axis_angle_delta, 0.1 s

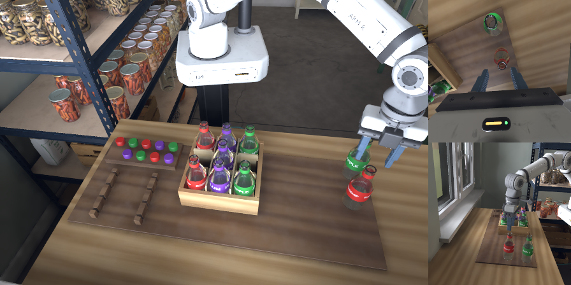R 671 357 200, 0 -1 -100, 46 89 -1, 50. Camera 1067 11 702, -69 -1 -73, 4 100 -5

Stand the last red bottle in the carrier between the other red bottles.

position: 0.1 0.6 -0.6; rotation: 0.87 -0.47 0.15 0.3
